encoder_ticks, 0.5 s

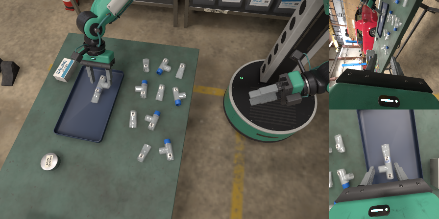R joints 20 90 -42 57 -61 53 -42, 453 -873 49, 41 0 -91, -1 -100 0, 58. L joints 53 -5 -74 93 -150 40 -69, 489 -347 151, 29 -89 -34, -10 33 -94, 41. Torso joints 649. Camera 831 -527 732, -40 -12 -91, -19 98 -4
2273,3075,1575,2698,1357,2651,1566,58,2647,1993,1208,3111,345,2505,1267,41,649

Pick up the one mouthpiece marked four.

2424,2981,1659,2780,1016,2907,1742,58,2647,1993,1208,3111,346,2505,1266,41,649
